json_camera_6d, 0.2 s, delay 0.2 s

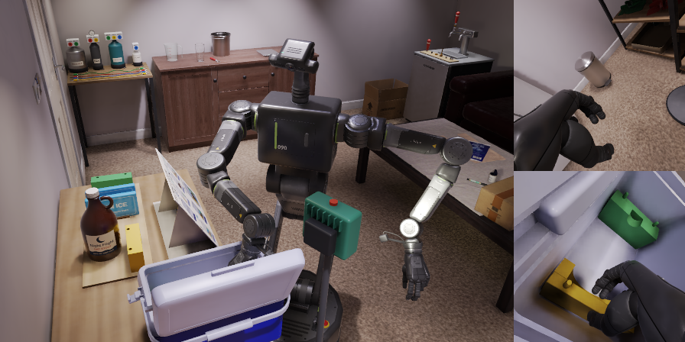R -22 360 1297, 30 77 56, -88 45 -15, 26, tips 14 26 124, 24 66 125, 6 67 125, -10 43 56, -22 42 51. L 531 422 1507, 0 87 49, -3 -49 87, 40, tips 15 -19 125, 24 -74 125, 7 -75 125, -10 -40 66, -22 -39 59. Base. Camera 1817, 0 -87 -49
{"right": {"position": [-0.022, 0.360, 1.297], "rotation": [0.369, 0.450, -0.813, -0.881, 0.448, -0.152], "gripper": 0.026, "thumb": [0.014, 0.026, 0.124], "index": [0.024, 0.066, 0.125], "middle": [0.006, 0.067, 0.125], "ring": [-0.010, 0.043, 0.056], "little": [-0.022, 0.042, 0.051]}, "left": {"position": [0.531, 0.422, 1.507], "rotation": [-0.999, 0.014, -0.032, -0.034, -0.490, 0.871], "gripper": 0.040, "thumb": [0.015, -0.019, 0.125], "index": [0.024, -0.074, 0.125], "middle": [0.007, -0.075, 0.125], "ring": [-0.010, -0.040, 0.066], "little": [-0.022, -0.039, 0.059]}, "base": [0.000, 0.000, 0.000]}

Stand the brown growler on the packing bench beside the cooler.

{"right": {"position": [-0.023, 0.339, 1.285], "rotation": [0.369, 0.449, -0.814, -0.881, 0.448, -0.152], "gripper": 0.026, "thumb": [0.014, 0.026, 0.124], "index": [0.024, 0.067, 0.125], "middle": [0.006, 0.066, 0.125], "ring": [-0.010, 0.043, 0.056], "little": [-0.021, 0.041, 0.051]}, "left": {"position": [0.531, 0.422, 1.507], "rotation": [-0.999, 0.013, -0.032, -0.034, -0.490, 0.871], "gripper": 0.040, "thumb": [0.015, -0.019, 0.125], "index": [0.024, -0.075, 0.125], "middle": [0.006, -0.075, 0.125], "ring": [-0.010, -0.040, 0.066], "little": [-0.021, -0.039, 0.060]}, "base": [0.000, 0.000, 0.000]}
